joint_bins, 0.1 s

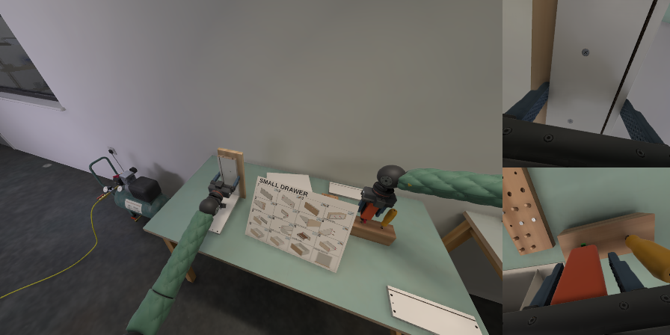R joints 99 75 -124 109 -97 64 56, 642 -530 153, 0 0 -100, -36 -93 0, 64. L joints 10 13 -19 101 12 -10 5, 859 113 177, 93 -35 9, 35 94 0, 100. Torso joints 831. Base. Camera 149 -6 802, 78 0 -62, 0 -100 0

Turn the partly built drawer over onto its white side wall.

128 128 128 128 128 128 128 148 128 128 128 128 128 128 128 208 128 128 128 128
